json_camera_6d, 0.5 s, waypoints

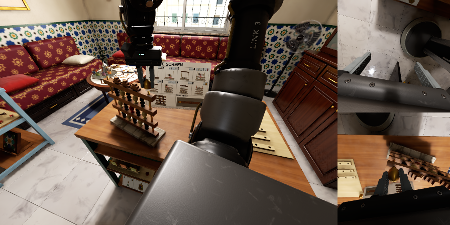R -78 -105 446, 0 77 64, -100 -3 3, 26. L -329 284 228, 0 77 64, 96 17 -20, 110. Base. Head -62 40. Camera 1296, 0 -77 -64
{"right": {"position": [-0.078, -0.105, 0.446], "rotation": [-0.041, 0.640, -0.767, -0.999, -0.026, 0.032], "gripper": 0.026}, "left": {"position": [-0.329, 0.284, 0.228], "rotation": [0.266, -0.620, 0.739, 0.964, 0.172, -0.202], "gripper": 0.110}, "base": [0.000, 0.000, 0.000], "head": [-1.077, 0.696]}

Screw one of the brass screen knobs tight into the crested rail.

{"right": {"position": [-0.076, -0.090, 0.459], "rotation": [0.020, 0.641, -0.768, -1.000, 0.014, -0.015], "gripper": 0.000}, "left": {"position": [-0.329, 0.284, 0.228], "rotation": [0.270, -0.618, 0.739, 0.963, 0.174, -0.206], "gripper": 0.110}, "base": [0.000, 0.000, 0.001], "head": [-1.076, 0.697]}
